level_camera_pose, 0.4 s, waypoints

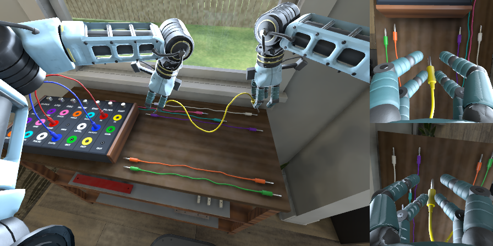R 250 320 384, 23 97 1, -7 2 -100, 29, tips 19 -25 131, 19 21 131, -19 12 134, -19 -12 133. L -97 335 389, -35 93 12, 16 -7 98, 23, tips 19 20 131, 19 -20 131, -19 -12 133, -19 12 133. Base. Camera 537, 0 75 67, 100 0 0
R562580346523597501493502400029t500500500i500500500m500500500r500500500 L476584347465593512516493598023t500500500i500500500m500500500r500500500 B500500500

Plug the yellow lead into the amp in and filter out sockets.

R549562346492600504496504400029m500487495r500512495 L491564329497599515466485593023m500515494r500485494
